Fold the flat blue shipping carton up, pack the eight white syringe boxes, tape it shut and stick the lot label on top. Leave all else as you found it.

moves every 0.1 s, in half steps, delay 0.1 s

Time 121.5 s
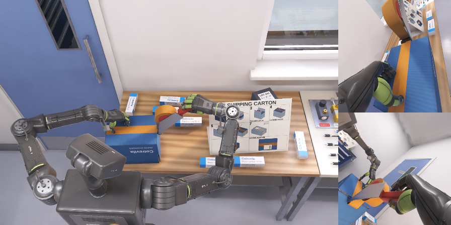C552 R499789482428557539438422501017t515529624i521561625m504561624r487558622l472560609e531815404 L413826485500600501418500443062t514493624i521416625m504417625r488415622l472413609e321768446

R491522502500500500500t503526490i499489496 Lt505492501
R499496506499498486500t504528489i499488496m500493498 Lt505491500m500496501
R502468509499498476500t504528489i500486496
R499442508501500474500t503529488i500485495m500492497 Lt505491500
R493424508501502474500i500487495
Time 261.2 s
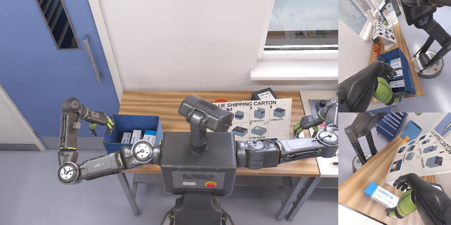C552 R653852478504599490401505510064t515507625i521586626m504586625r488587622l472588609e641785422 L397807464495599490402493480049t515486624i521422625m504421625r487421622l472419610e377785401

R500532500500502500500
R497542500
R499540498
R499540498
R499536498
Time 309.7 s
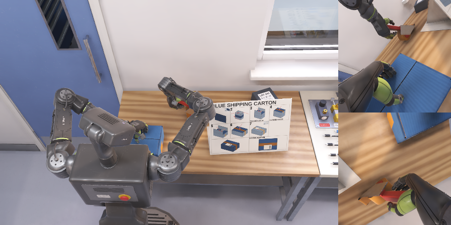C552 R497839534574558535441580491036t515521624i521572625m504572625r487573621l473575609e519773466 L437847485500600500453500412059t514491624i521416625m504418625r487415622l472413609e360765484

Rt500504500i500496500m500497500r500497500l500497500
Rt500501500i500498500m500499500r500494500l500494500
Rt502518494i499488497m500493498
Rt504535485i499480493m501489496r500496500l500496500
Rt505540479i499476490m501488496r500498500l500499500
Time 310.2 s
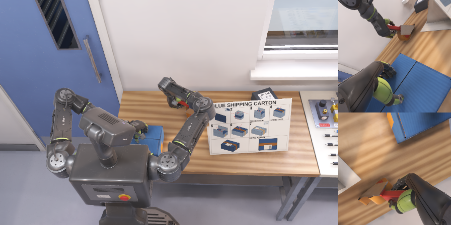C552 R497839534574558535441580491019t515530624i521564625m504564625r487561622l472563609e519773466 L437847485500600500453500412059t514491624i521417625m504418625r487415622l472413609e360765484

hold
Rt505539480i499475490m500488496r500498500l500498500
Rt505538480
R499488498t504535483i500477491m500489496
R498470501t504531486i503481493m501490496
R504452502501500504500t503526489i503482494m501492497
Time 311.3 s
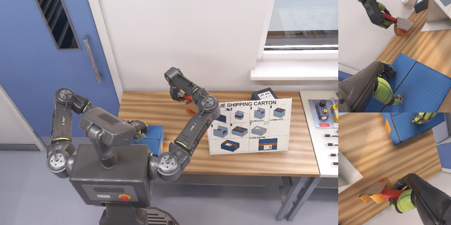C552 R502824535566568533432572489017t516532624i521565626m504564625r487559622l472560609e525767462 L437847485500600500453500412059t514491624i521417625m504418625r487415622l472413609e360765484

R539428505497502525500i499486496
R539430505497502525500t500520492i499486495
R528446504497500520500t500522491i499484494m501493497
R513472500t500522491
R499490498t501524490i500483494m500492497
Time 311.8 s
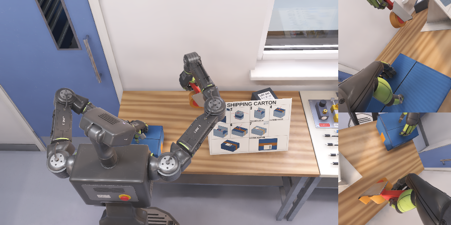C552 R512808537548582531416553487017t515532624i521564625m504564625r487559622l472560609e529763458 L437847485500600500453500412059t514491624i521417625m504418625r487415622l472413609e360765484

Rt502527489i500482494m500491497
Rt502528488i499481493
R493488490500502507500i499482493
R485474477500508520500t501526489
R482464466501510527500t501525490i499483494e528496474
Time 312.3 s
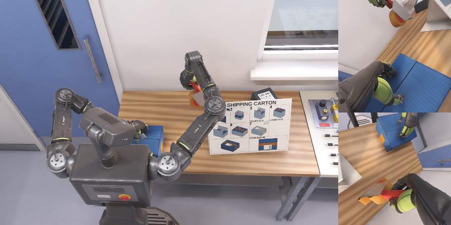C552 R512807536546584530415551487017t515532624i521564625m504564625r487559622l472560609e530763457 L437847485500600500453500412059t514491624i521417625m504418625r487415622l472413609e360765484

R479460463500510530500t501524490e528496474
R478460464499512531500t501523491i499484495m500492497e527500472
R476462465499512531500e525504473
R479462466500510530500t501522492i499485495e527508469
R479462466500510530500t501521492e525510471
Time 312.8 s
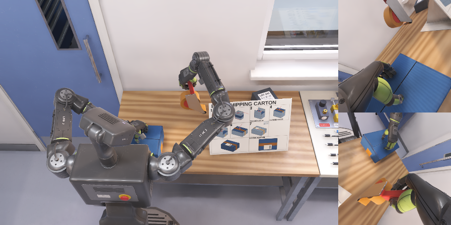C552 R506798527523594527403525497017t515532624i522564626m504564625r487559622l472560609e538763449 L437847485500600500453500412059t514491624i521417625m504418625r487415622l472413609e360765484

R478462464500512533500t501520493i499486495e525508471
R478464464500512533500t501519493m500493497e526508465
R479464466499510531500i499487495
R478462464499510531500
R483470471499508526500t503522492i499487495
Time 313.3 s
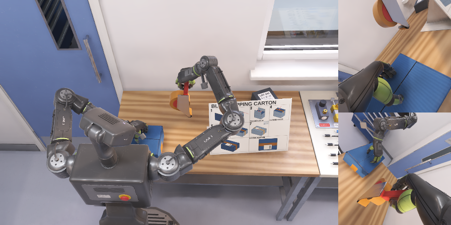C552 R500789518498597525400496507017t514531624i522563625m504564625r487559622l472560609e545766440 L437847485500600500453500412059t514491624i521417625m504418625r487415622l472413609e360765484

Rt503524491i499486495m501492497
Rt504526490i499485495
hold
hold
R498494497501500502500
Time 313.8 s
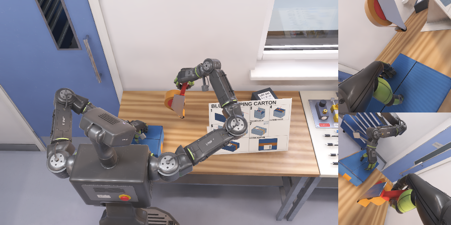C552 R497786514488596525402485510017t514531624i521563625m504564625r487559622l472560609e548767436 L437847485500600500453500412059t514491624i521417625m504418625r487415622l472413609e360765484

hold
R498496497500500503500t503524491 L497504500 B499500500
L498504504 B497500500
L498504507 B495500500
L499504508 B494501500
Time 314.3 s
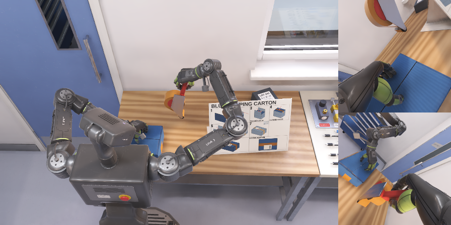C552 R497786514487596525402484510017t514531624i520563625m504563625r487559622l472560609e548767435 L437847485500600500453499412059t514491624i521417625m504418625r487415622l472413609e360765484

L500504513 B492501500
L501504517 B490501500
L500504520 B488501500
R498494497t504523492i500486495 L500504523 B487501500
L501504524 B486501500
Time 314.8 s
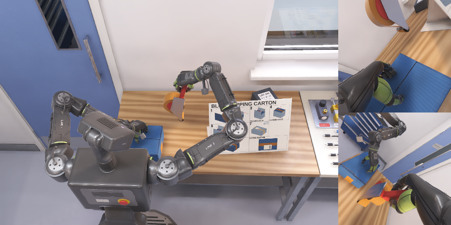C552 R497786510487596525402484510017t514531624i520563625m504563625r487559622l472560609e547767430 L437847485500600500453499412059t514491624i521417625m504418625r487415622l472413609e358765479

L502504526 B485501500
L502504529e503498500 B485501500
L502504529e503496500 B485501500
L502504529 B484501500
L503504530 B484501500
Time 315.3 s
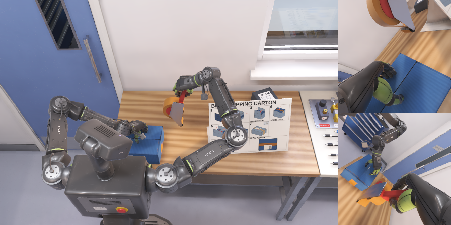C552 R495786501487596525402484510017t515531624i521563625m505563625r487559622l472560609e546767423 L437847485500600500453499412059t514491624i521417625m504418625r487415622l472413609e357764471

L503504528 B484502500
L502504526 B485502500
L501504524 B486501500
L501504524 B487501500
Rt504522492i499487496 L501504522 B488501500
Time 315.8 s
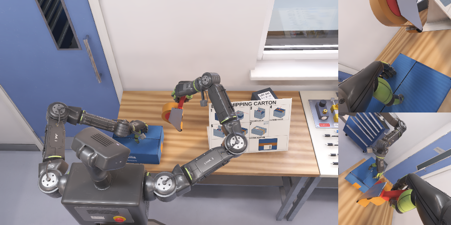C552 R494786493487596525402484510017t515531624i521563625m505563625r487559622l472560609e544767414 L437847485500600500453500412059t515491624i521416625m504417625r487415622l472413609e357765463

L501504517e508500501 B490501499
L501504514 B491500500
L501504512 B493500500
Rt503521493m500493497 L500504507 B495500500
Rt502520493i499488495 L500504503 B496501500
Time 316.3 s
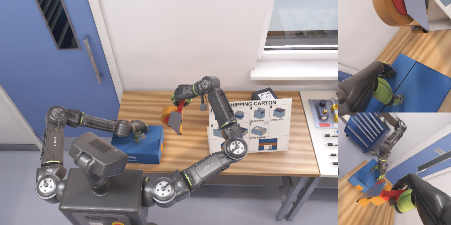C552 R493786487487596525402484510017t516531624i521563626m505563625r487559622l472560609e544767409 L437847485500600500453500412059t514491624i521417625m504418625r487415622l472413609e357764457

Ri499488496
Rm500494497 L498504497
Rt503521493i500487496m500493497
hold
hold
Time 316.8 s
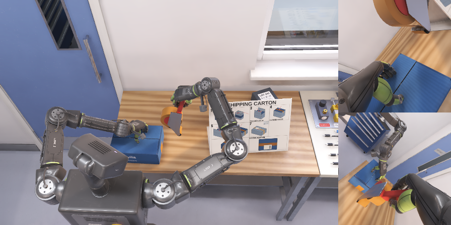C552 R493786486487596525402484510017t515531624i521563626m504563625r487559622l472560609e543767408 L437847485500600500453500412059t514491624i521416625m504417625r487415622l472413609e357764456

R496494501 L499504498
R490496510 L499510498
R463498528 L498516497
R435498547500500503500 L498518497
R420498556501500504500t503520493i498489496m500494497 L498516497
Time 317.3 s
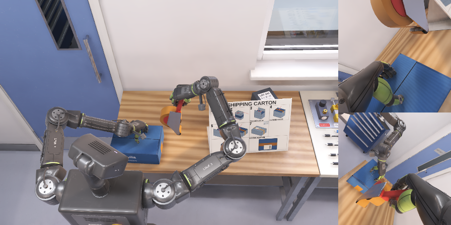C552 R490786489487596525402484510017t515531624i522562626m504563625r487559622l472560609e541767411 L437848485500600500453500412059t514492624i521417625m504418625r487415622l472413609e357765456

R418498557
R418500555502500503500e448490557
R418500550
R413496541502502503500t503522492i500487495m500493497 L496514495
R406496529
